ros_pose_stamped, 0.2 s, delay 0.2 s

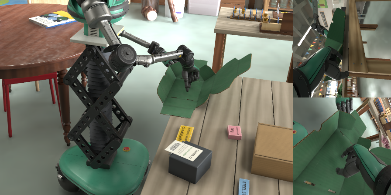R 440 -26 822, 16 -16 -97, 5 99 -16, 26, tips 15 18 124, 15 75 125, 6 43 74, -10 40 66, -21 39 59. L 362 204 794, 84 -6 -53, -17 91 -37, 31, tips 15 -15 125, 16 -78 126, 7 -44 74, -10 -40 66, -22 -39 60. Base. Camera 608 -1784 1710, -18 86 -48, 97 23 3
right_pose: {position: {x: 0.4400, y: -0.0262, z: 0.8223}, orientation: {x: 0.018, y: 0.993, z: -0.081, w: 0.081}}
right_gripper: {position: 0.0259}
right_thumb: {thumb_x: 0.0152, thumb_y: 0.0184, thumb_z: 0.1244}
right_index: {index_x: 0.0152, index_y: 0.0753, index_z: 0.1252}
right_middle: {middle_x: 0.0062, middle_y: 0.0432, middle_z: 0.0743}
right_ring: {ring_x: -0.0097, ring_y: 0.0401, ring_z: 0.0663}
right_little: {little_x: -0.0212, little_y: 0.0391, little_z: 0.0594}
left_pose: {position: {x: 0.3624, y: 0.2036, z: 0.7937}, orientation: {x: -0.166, y: 0.859, z: -0.125, w: 0.467}}
left_gripper: {position: 0.0309}
left_thumb: {thumb_x: 0.0150, thumb_y: -0.0148, thumb_z: 0.1245}
left_index: {index_x: 0.0161, index_y: -0.0778, index_z: 0.1259}
left_middle: {middle_x: 0.0065, middle_y: -0.0437, middle_z: 0.0743}
left_ring: {ring_x: -0.0098, ring_y: -0.0400, ring_z: 0.0662}
left_little: {little_x: -0.0215, little_y: -0.0389, little_z: 0.0597}
base: {forward: 0.0000, left: 0.0000, turn_left: 0.000}

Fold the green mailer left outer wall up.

right_pose: {position: {x: 0.4369, y: -0.0303, z: 0.8115}, orientation: {x: 0.017, y: 0.993, z: -0.095, w: 0.075}}
right_gripper: {position: 0.0274}
right_thumb: {thumb_x: 0.0153, thumb_y: 0.0189, thumb_z: 0.1246}
right_index: {index_x: 0.0170, index_y: 0.0783, index_z: 0.1257}
right_middle: {middle_x: 0.0061, middle_y: 0.0438, middle_z: 0.0744}
right_ring: {ring_x: -0.0097, ring_y: 0.0405, ring_z: 0.0662}
right_little: {little_x: -0.0206, little_y: 0.0386, little_z: 0.0594}
left_pose: {position: {x: 0.3640, y: 0.1910, z: 0.8210}, orientation: {x: -0.220, y: 0.839, z: -0.241, w: 0.435}}
left_gripper: {position: 0.0436}
left_thumb: {thumb_x: 0.0150, thumb_y: -0.0079, thumb_z: 0.1245}
left_index: {index_x: 0.0144, index_y: -0.0900, index_z: 0.1249}
left_middle: {middle_x: 0.0060, middle_y: -0.0436, middle_z: 0.0742}
left_ring: {ring_x: -0.0099, ring_y: -0.0405, ring_z: 0.0662}
left_little: {little_x: -0.0204, little_y: -0.0389, little_z: 0.0597}
base: {forward: 0.0001, left: 0.0000, turn_left: 0.000}
